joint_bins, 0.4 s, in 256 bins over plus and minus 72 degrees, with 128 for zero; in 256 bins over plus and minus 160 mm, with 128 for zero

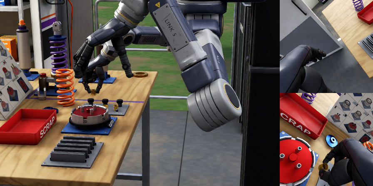R joints 60 58 -94 112 30 -75 52, 478 -186 117, 0 0 -100, 100 1 0, 5, tips 15 32 124, 16 61 125, 6 44 64, -10 41 57, -21 41 52. L joints -85 -66 143 127 86 -111 15, 305 369 328, 0 0 -100, -100 0 0, 96, tips 15 12 123, 21 -106 124, 4 -106 125, -13 -107 122, -28 -104 102. Torso joints 565. Base. Camera 61 1433 603, 14 -95 -29, -99 -15 -1

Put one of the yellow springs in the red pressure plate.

116 124 127 130 119 120 140 0 128 128 128 128 128 128 128 128 127 128 129 127 128 128 128 128 127 129 128 129 128 128 255 128 128 128 128 128 128 128 128 128 128 128 128 128 128 128 127 128 128 128
